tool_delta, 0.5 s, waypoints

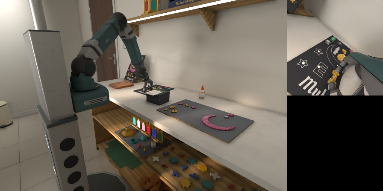R 29 376 1220, -8 99 9, 72 0 69, 19, tips 17 23 107, 17 69 108, 6 44 64. Base. Camera 379, -1 32 95, 100 2 0

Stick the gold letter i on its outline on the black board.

R500500500500500500507t499495500i499505499m500500500 B500500500
